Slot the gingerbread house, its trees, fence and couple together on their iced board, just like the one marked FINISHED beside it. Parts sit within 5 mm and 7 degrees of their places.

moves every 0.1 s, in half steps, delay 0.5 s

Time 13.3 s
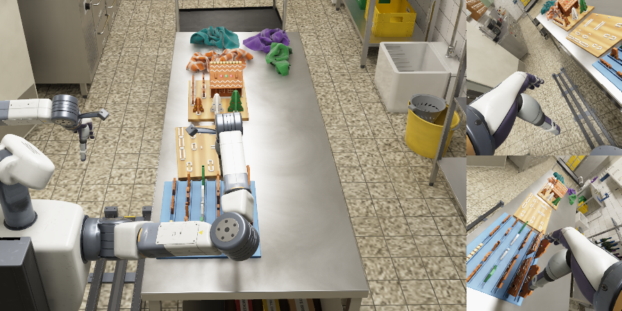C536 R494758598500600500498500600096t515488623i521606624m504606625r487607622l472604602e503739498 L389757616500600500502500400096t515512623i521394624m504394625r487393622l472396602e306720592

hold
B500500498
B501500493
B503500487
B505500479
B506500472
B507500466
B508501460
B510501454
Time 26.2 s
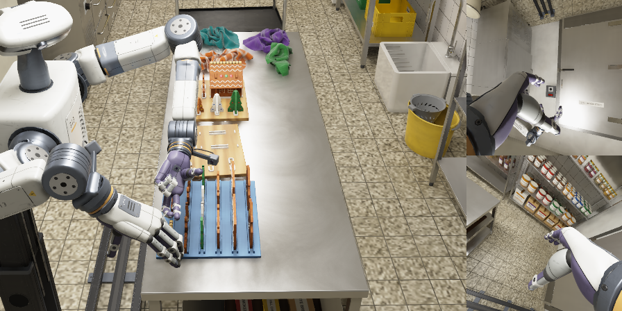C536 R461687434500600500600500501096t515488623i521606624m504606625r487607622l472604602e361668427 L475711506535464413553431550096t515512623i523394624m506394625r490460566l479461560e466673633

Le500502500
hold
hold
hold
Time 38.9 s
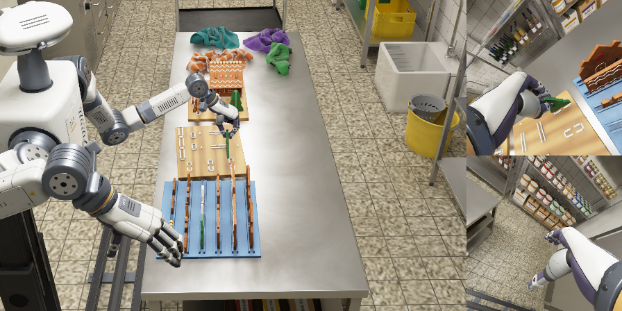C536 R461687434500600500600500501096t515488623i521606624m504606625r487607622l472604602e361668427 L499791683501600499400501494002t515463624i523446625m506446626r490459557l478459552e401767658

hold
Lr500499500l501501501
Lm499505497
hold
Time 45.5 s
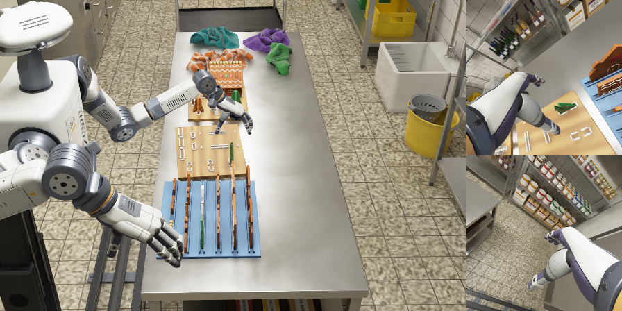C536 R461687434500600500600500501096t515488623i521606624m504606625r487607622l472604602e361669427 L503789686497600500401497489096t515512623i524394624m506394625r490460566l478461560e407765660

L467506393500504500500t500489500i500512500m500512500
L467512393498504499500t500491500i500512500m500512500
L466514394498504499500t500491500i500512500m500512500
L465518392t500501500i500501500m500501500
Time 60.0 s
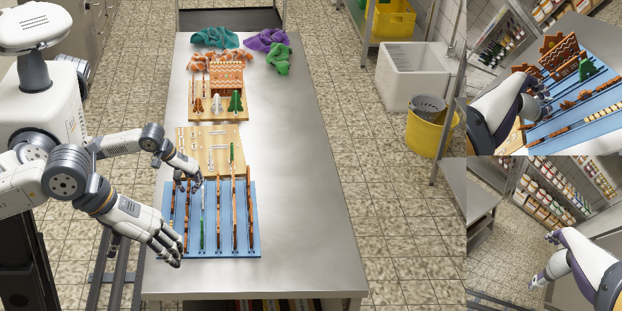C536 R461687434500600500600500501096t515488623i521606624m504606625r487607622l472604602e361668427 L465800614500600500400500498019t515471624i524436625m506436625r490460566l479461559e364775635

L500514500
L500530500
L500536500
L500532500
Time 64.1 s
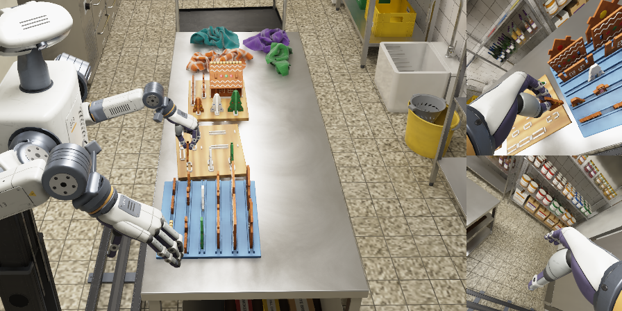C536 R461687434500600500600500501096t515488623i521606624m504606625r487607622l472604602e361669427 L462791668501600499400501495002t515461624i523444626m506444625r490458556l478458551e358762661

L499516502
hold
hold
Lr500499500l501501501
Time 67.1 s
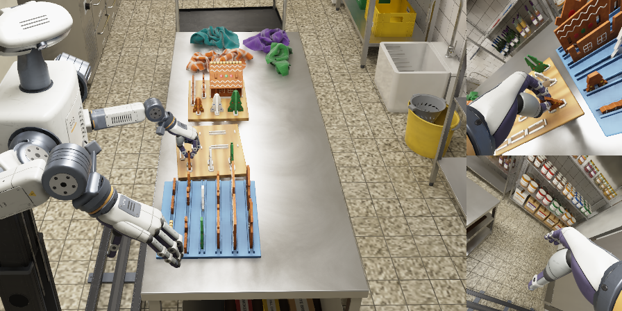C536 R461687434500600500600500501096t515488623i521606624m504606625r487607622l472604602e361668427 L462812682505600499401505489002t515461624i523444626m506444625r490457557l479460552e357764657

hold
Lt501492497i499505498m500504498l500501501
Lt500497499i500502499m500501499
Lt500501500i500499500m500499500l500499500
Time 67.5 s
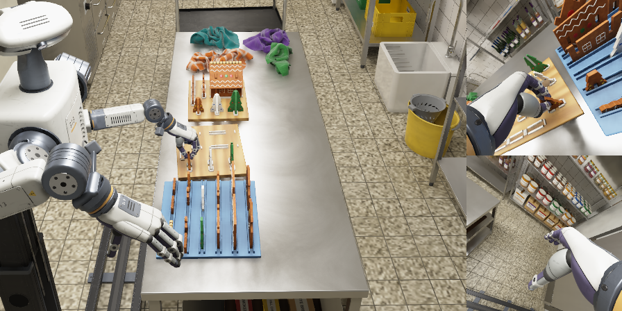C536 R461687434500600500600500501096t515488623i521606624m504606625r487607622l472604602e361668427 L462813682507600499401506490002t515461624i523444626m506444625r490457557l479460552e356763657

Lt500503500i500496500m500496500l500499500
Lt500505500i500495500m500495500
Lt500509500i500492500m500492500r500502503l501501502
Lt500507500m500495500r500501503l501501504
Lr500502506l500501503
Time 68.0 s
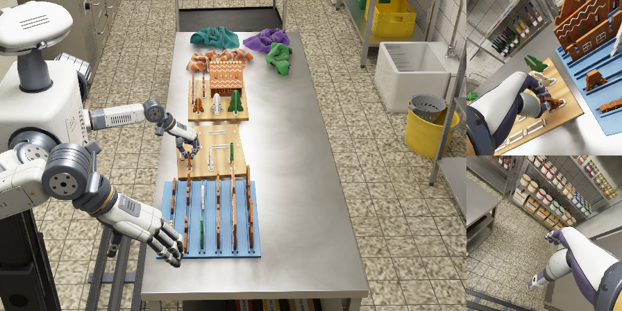C536 R461687434500600500600500501096t515488623i521606624m504606625r487607622l472604602e361668427 L462813682507600499401506490003t515462624i523444625m507444625r490457557l479460553e356763657

Li500499500r500500504
Lr500500503l500500502
L500498500r500500502
L500482500r500500502
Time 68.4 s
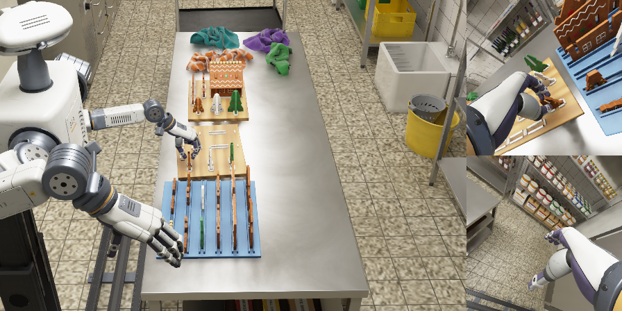C536 R461687434500600500600500501096t515488623i521606624m504606625r487607622l472604602e361668427 L462813682507600499401506490019t515470624i523436625m507436625r490458559l479460554e356763657

L498462499l500500502
L496446500r500500502
L496438500r500501501
L497440501r500501501
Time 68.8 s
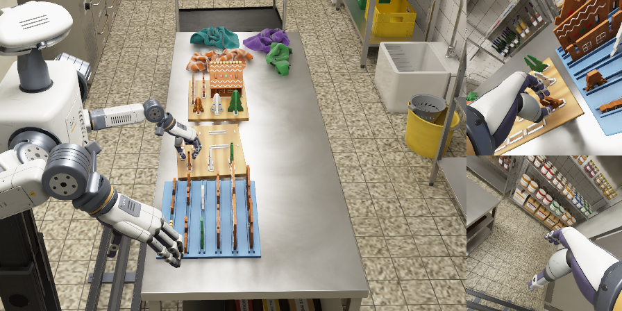C536 R461687434500600500600500501096t515488623i521606624m504606625r487607622l472604602e361668427 L462813682507600499401506490021t515471624i523435626m507436625r490459563l478461557e356763657

L497452501
L497474501
L500492500
hold
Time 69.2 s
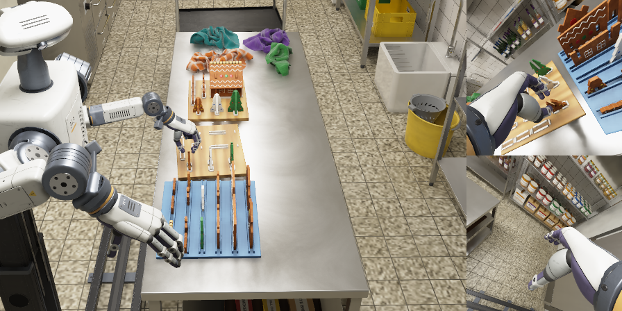C536 R461687434500600500600500501096t515488623i521606624m504606625r487607622l472604602e361668427 L461805682507600499401507490021t515471624i523435626m507436625r490459565l478461559e355762659

hold
L500500500
Lt500504501i500494501m499503498
Lt500516503i498481503m499515486
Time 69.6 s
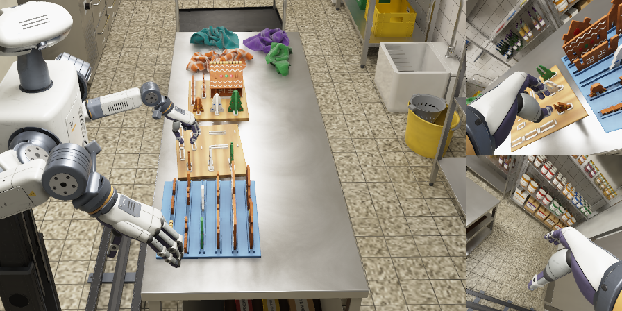C536 R461687434500600500600500501096t515488623i521606624m504606625r487607622l472604602e361668427 L460796682507600499401506490021t515471624i523435626m507436625r490460566l478461559e354760662

Lt500530501i497468500m499520469
Lt500534498i494469497m500516457
Lt500525496i494479495
Li495490497
Lm500500495
Lm500499496
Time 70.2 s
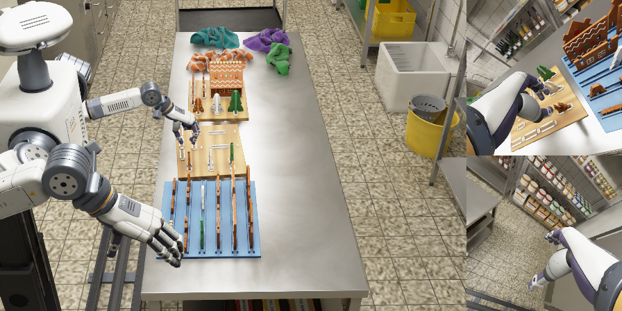C536 R461687434500600500600500501096t515488623i521606624m504606625r487607622l472604602e361668427 L461796682507600499401506490027t515477626i523427627m506441620r490460566l478461559e355760662

hold
hold
hold
hold
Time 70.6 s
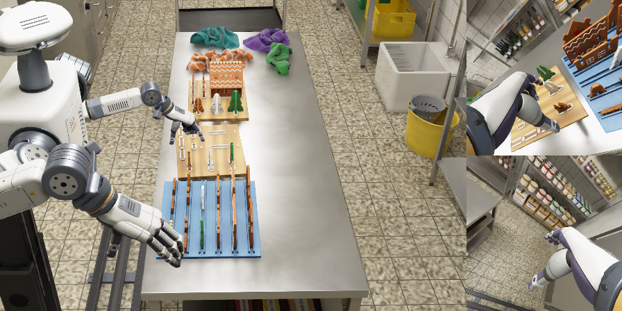C536 R461687434500600500600500501096t515488623i521606624m504606625r487607622l472604602e361668427 L461796682507600499401506490069t515510623i516395624m506457578r490460566l478461559e355760662

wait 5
L501484486t500488502i500512502
L504470467t500483502i500518502
L509466439501500503500t500484501i500516501
L514472415501502503500t500489500i500511500
L518478400t500489500i500511500e524528473
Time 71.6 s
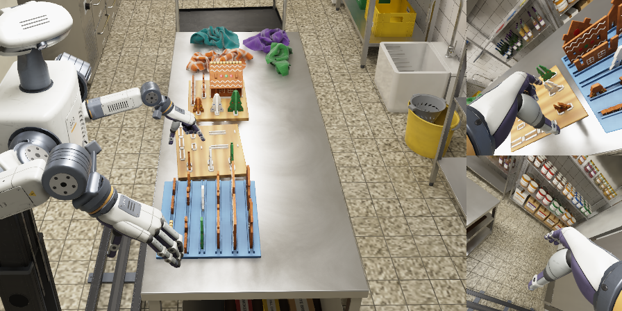C536 R461687434500600500600500501096t515488623i521606624m504606625r487607622l472604602e361668427 L461796682507600499401506490071t515512623i515394624m506456574r490460566l478461559e355760662

L521484392499504502500t500487500i500512500e532532467
L522490388t500489500i500512500
L522494388501504503500t500491500i500512500
L519496390t500491500i500511500
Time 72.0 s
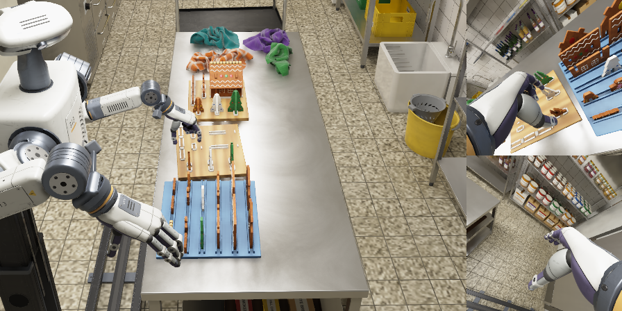C536 R461687434500600500600500501096t515488623i521606624m504606625r487607622l472604602e361668427 L462791673506600499401506490045t515495625i515412625m506456574r490460566l478461559e355760661

L519498390499502504500t500491500i499506500
L520502388499504504500t501498499i500504499l501500500
L521504390t501494498i501508498m500500498r500500499l501500499
L521506390499504502500t500498499i500503499m501500500r499500500l501500500
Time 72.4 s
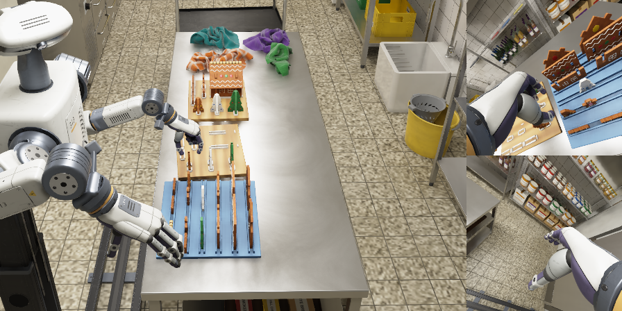C536 R461687434500600500600500501096t515488623i521606624m504606625r487607622l472604602e361668427 L467788647504600500400504493023t515480625i515428626m506456574r490460566l478461559e363768653

L521510390t500494499i500505499m500500499r500500499l500500499
L521514390501502503500t501492498i501507498m500500497r500500497l500500497e550514459
L520518394501504503500t500491498i501508498e556506483
L519524407t499504502i499494502m500500502r500500502l500500502e550504492
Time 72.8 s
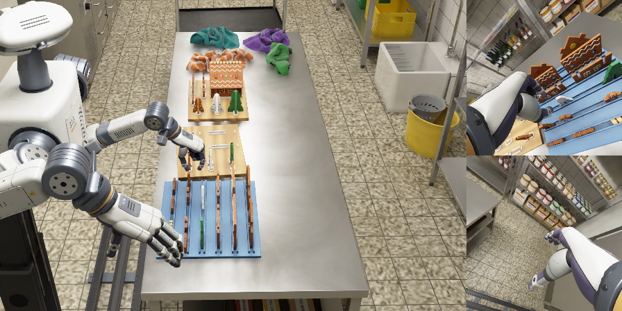C536 R461687434500600500600500501096t515488623i521606624m504606625r487607622l472604602e361668427 L470788627502600500400502495013t515474624i515435625m506456574r490460566l479461559e371773646

L516528420r500500502l500500502e542502493
L509530443m500500502r500500502e529498503
L505530465t500502500m500500501r500500501l500500501e516498504
L501520486e504500500
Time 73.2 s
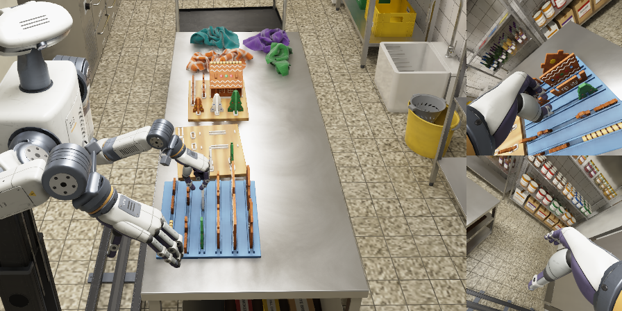C536 R461687434500600500600500501096t515488623i521606624m504606625r487607622l472604602e361668427 L475790604501600500400501496001t516466622i516443623m506456571r490460563l479461557e380778634

Le501500498
L500500500499502502500
hold
L502500501500500500500
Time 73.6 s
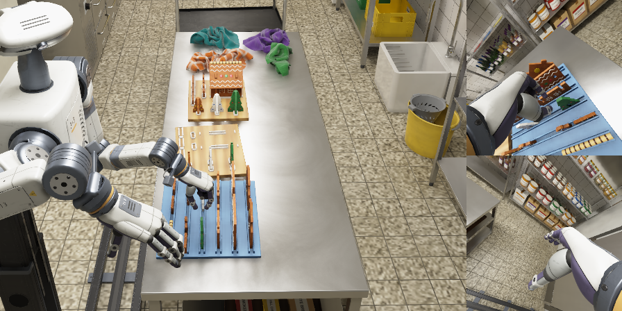C536 R461687434500600500600500501096t515488623i521606624m504606625r487607622l472604602e361668427 L478796589500600501400500497010t515471625i515436626m506456574r490460565l478461559e389778633

hold
hold
L498512499
L500526500
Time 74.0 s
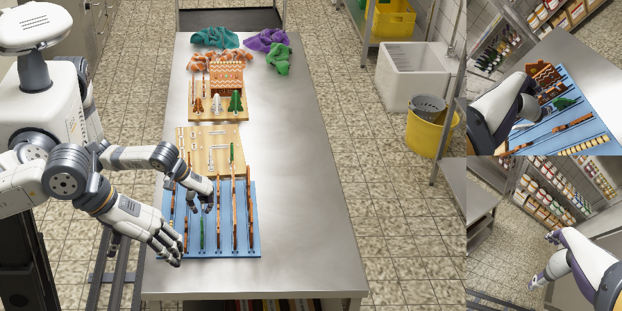C536 R461687434500600500600500501096t515488623i521606624m504606625r487607622l472604602e361669427 L478798588500600500400500498010t515471624i515436626m506456574r490460566l478461559e390778633

L499532502
L500532500
L500528500
L500526500
L500522500
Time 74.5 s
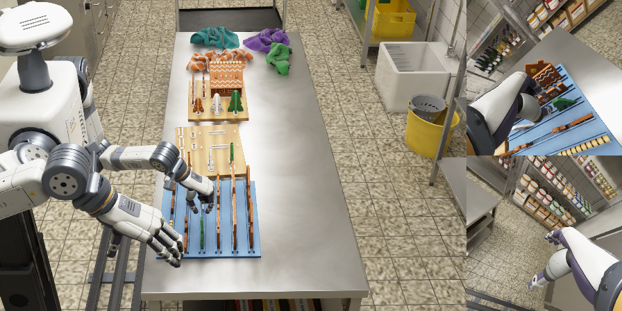C536 R461687434500600500600500501096t515488623i521606624m504606625r487607622l472604602e361669427 L478798588500600500400500498010t515471624i515436626m506456574r490460566l478461559e390778633

L500516500
L500508500
hold
hold
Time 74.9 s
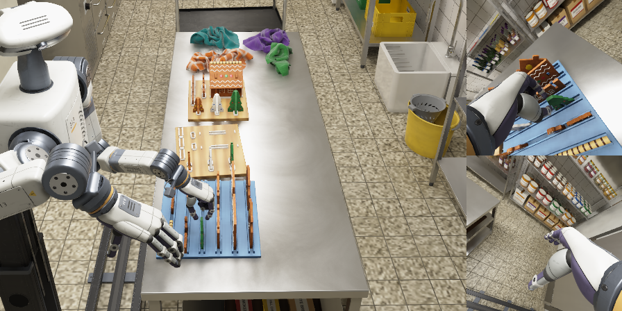C536 R461687434500600500600500501096t515488623i521606624m504606625r487607622l472604602e361669427 L478805588500600500400500498010t515471624i515436626m506456574r490460566l478461559e387778634

hold
Lt500495500i500506500
hold
Li501507499
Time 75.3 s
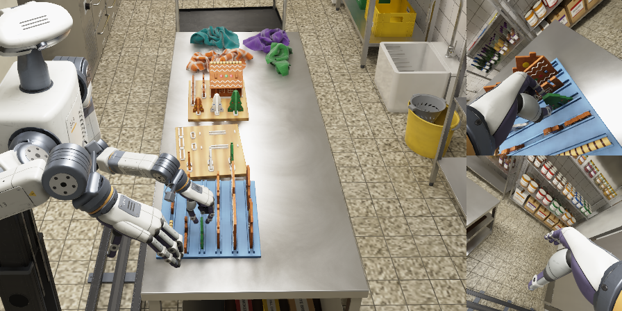C536 R461687434500600500600500501096t515488623i521606624m504606625r487607622l472604602e361669427 L478809588500600500400500498010t515471624i515436626m506456574r490460566l478461559e386778634

Lt500496500i501507500
Lt500496500
Li501506500
Lt501498499i501504498
Lt501494498i501508497m500500498r500500498l501500499
Lt501489496i502511495m500500497r500500497l501500497
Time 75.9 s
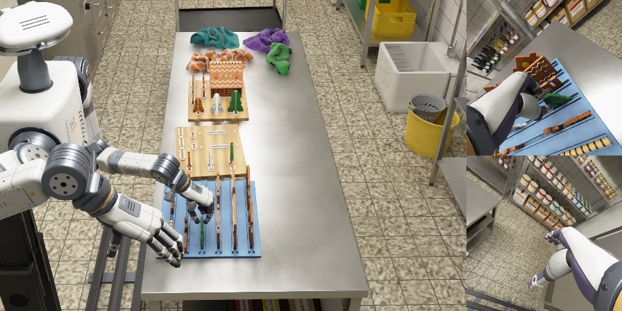C536 R461687434500600500600500501096t515488623i521606624m504606625r487607622l472604602e361669427 L478808588500600500400500498002t515467624i516442626m506456574r490460566l478461559e386778634

Lt501488496i502511496m500500497
L500492500i502511496m500500497r500500497l501500497
L500474500m500500497r500500497
L502452505500496500500m500500497l501500498
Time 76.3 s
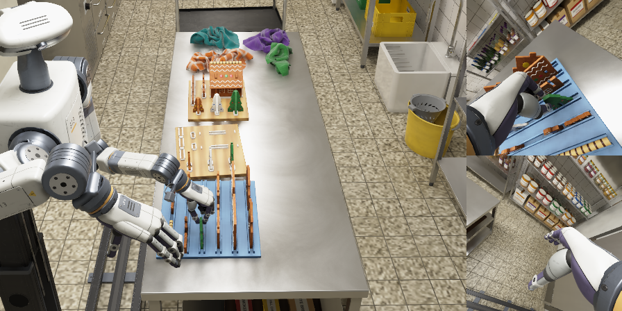C536 R461687434500600500600500501096t515488623i521606624m504606625r487607622l472604602e361669427 L478808588500600500400500498000t515465625i516446626m506456574r490460566l478461559e386778634

L502434511500492500500m500500497r500500497l500500498
L504424523500484500500
L507422537500472500500i502512496m500500497r500499497l500500498e539496500
L512426552500464500500e548492514
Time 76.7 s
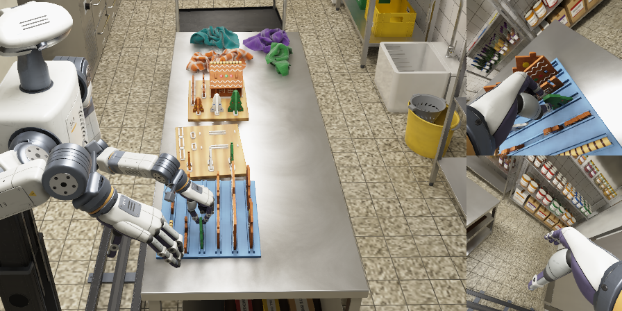C536 R461687434500600500600500501096t515488623i521606624m504606625r487607622l472604602e361669427 L478808588500600500400500498000t515464624i517446626m506456571r490460563l479461556e386778634

L515434562502462501500m500500497l500499498e546492509
L515442566502462501500m500499498r499499499e539494498
L515448570500462500500
L515452572500462500500
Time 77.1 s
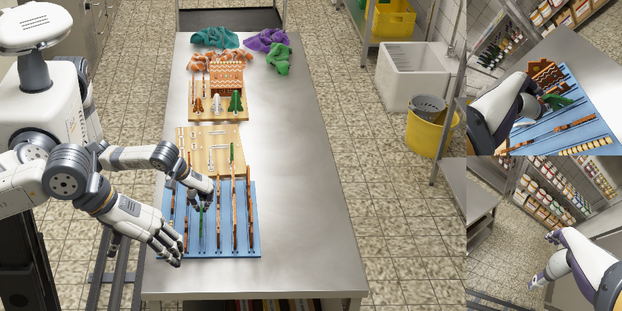C536 R461687434500600500600500501096t515488623i521606624m504606625r487607622l472604602e361669427 L478795591500600500400500492000t515464624i517446626m506456567r490460559l479461554e390778632

L517456577502460501500m500499499r500499499l500499499
L517462577502462501500
L518466580503462499500
L517468582503462499500
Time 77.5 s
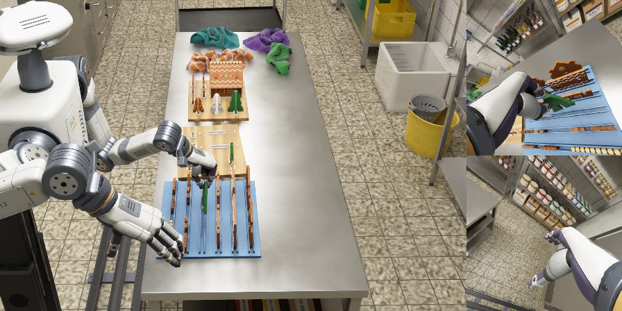C536 R461687434500600500600500501096t515488623i521606624m504606625r487607622l472604602e361668427 L481781603501600501406501466000t515464624i517446626m506456564r490459557l479460552e399777633

L519470585501460498500e535494481
L519474585500460500500e533498459
L517480584502462501500t503489497r500499499l500499500e535494460
L519484585502462501500e538490480
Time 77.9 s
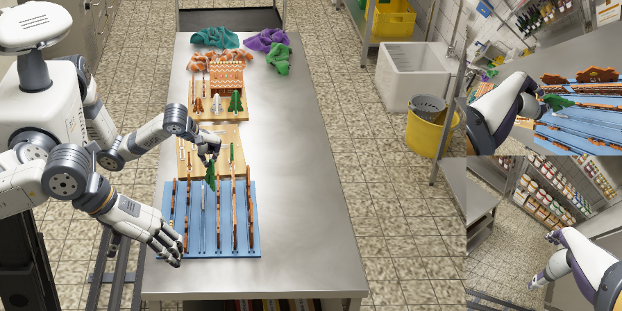C536 R461687434500600500600500501096t515488623i521606624m504606625r487607622l472604602e361668427 L484772619500600500419501441000t515464624i517446626m506455563r490458556l478459551e406776633

L520488587503462499500e539486498
L520490587503462499500
L520496587503462499500
L519502589501462498500
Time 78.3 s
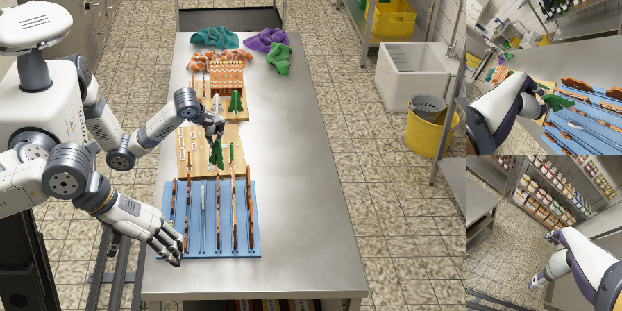C536 R461687434500600500600500501096t515488623i521606624m504606625r487607622l472604602e361668427 L488766636501600500439501421000t515464624i517446626m506454563r490458556l478459551e413774630

L518508586503462499500
L517518584502462501500
L518528580502462501500
L515540570501464498500
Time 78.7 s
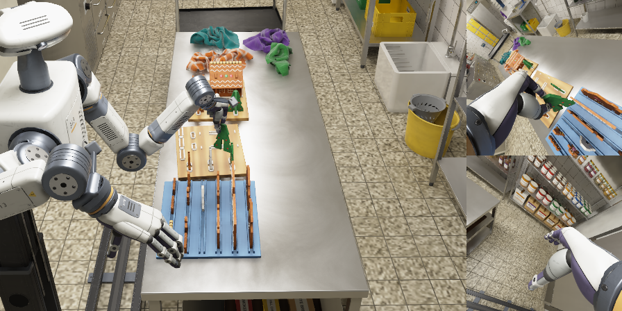C536 R461687434500600500600500501096t515488623i521606624m504606625r487607622l472604602e361669427 L492763656500600501466502406000t515464624i517446626m506454563r490457556l478458551e423770630

L512554556501470498500
L506558539503480499500
L504550519503490499500
L502536505e490504503
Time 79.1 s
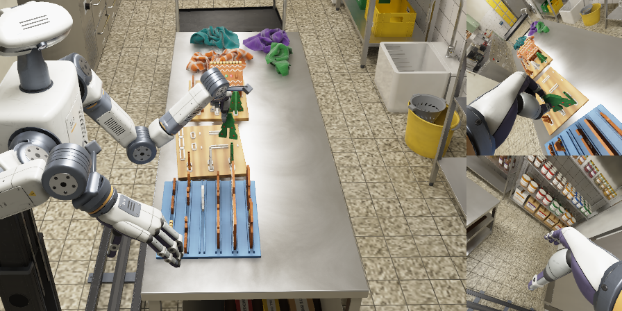C536 R461687434500600500600500501096t515488623i521606624m504606625r487607622l472604602e361669427 L495765672500600502490502401000t515464624i517446626m506454563r490457556l478458551e428767633

L500518500500498500500
hold
hold
hold
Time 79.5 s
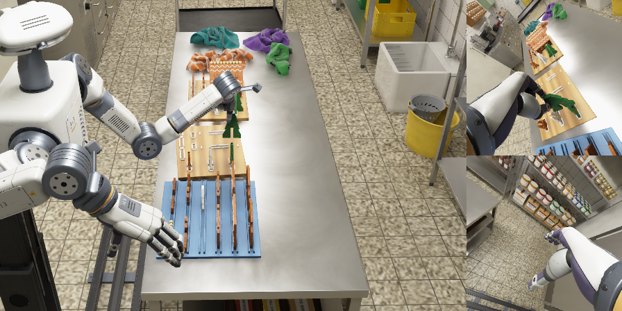C536 R461687434500600500600500501096t515488623i521606624m504606625r487607622l472604602e361669427 L498775685500600502512502401000t515464624i517446626m506454563r490457556l478458551e431765634

Ll501501501
hold
hold
Ll501501501
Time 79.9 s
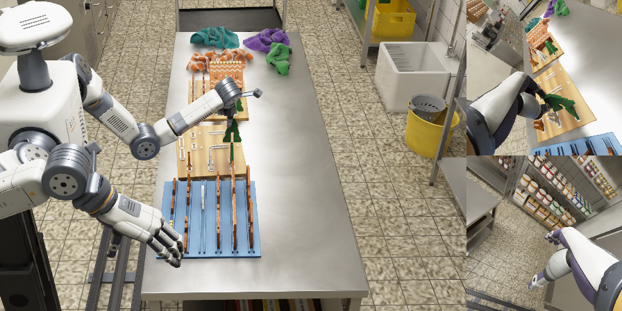C536 R461687434500600500600500501096t515488623i521606624m504606625r487607622l472604602e361668427 L498780686500600503514503401000t515464624i517446626m506454563r490457556l478458551e429765634

hold
Ll501501501
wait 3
L500500500503496499500
L500502500505492498500
L500504500507492498500
L498506499506492500500
L498510499
L499512502
L499512502
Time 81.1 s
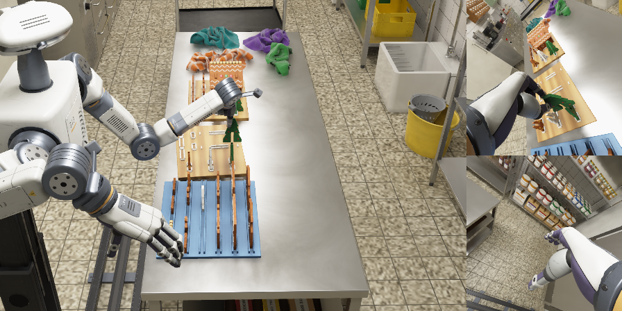C536 R461687434500600500600500501096t515488623i521606624m504606625r487607622l472604602e361668427 L498780686501600504516504401000t515464624i517446626m506454563r490457556l479460552e429765634

L500510500
L500506500
hold
hold
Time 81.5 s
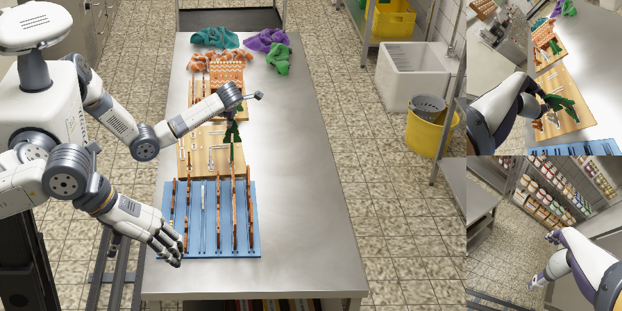C536 R461687434500600500600500501096t515488623i521606624m504606625r487607622l472604602e361668427 L498782686501600507520507402000t515464624i517446626m506454563r490457556l479460552e429766633

L500514500
L500526500
L500534500
L500532500
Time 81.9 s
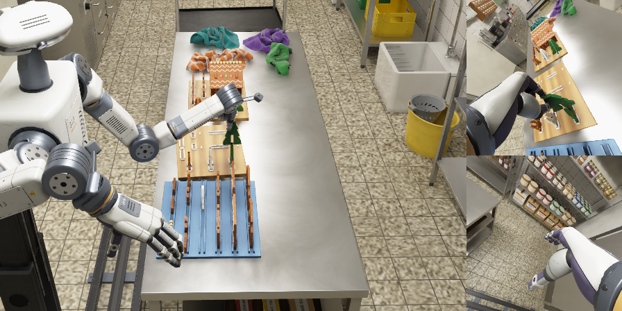C536 R461687434500600500600500501096t515488623i521606624m504606625r487607622l472604602e361668427 L498783686501600507520507402000t515464624i517446626m506454563r490457556l479460552e429766633

L500530500
L500524500501500498500
L501516498
L501514498
hold
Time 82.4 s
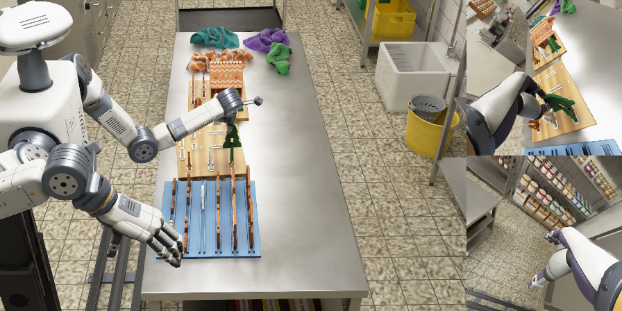C536 R461687434500600500600500501096t515488623i521606624m504606625r487607622l472604602e361668427 L498788686501600507520507402000t515464624i517446626m506454563r490457556l479460552e428767632

hold
hold
L498508499
L498516499
